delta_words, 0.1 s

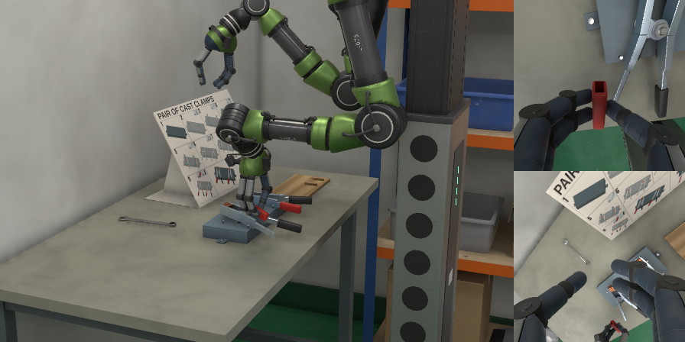R -125 381 2192, -26 97 1, 87 23 44, 27, tips 0 -23 146, 12 22 146, -12 21 146. L -1 645 1888, 3 100 -4, 62 1 78, 9, tips 0 13 145, 12 -14 146, -12 -12 146. Base. Camera 1549, 0 28 96, 100 0 0

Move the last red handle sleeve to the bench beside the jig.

R right 0 close 1t500500500i500500500m500499500 L left 40 down 20 near 32 tipaway 1 ccw 4 tipleft 1 close 9t500490496i500508497m500510496 B500500500
